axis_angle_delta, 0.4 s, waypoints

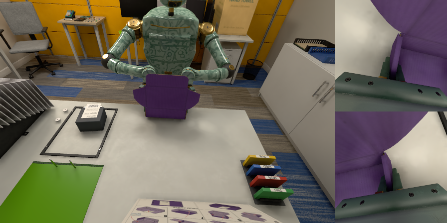R 587 -102 794, 53 -1 -85, 0 -100 1, 9. L 574 123 792, 53 0 -85, 0 -100 1, 9. Base. Camera 1256 36 1409, -73 -2 -68, -6 100 4

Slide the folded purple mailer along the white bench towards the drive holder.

right position: 1.8 1.7 0.1; rotation: -0.77 -0.38 0.51 0.8; gripper: 0.0
left position: 1.4 1.7 0.3; rotation: -0.55 0.26 0.79 0.9; gripper: 0.0
base: 0.0 0.0 0.0
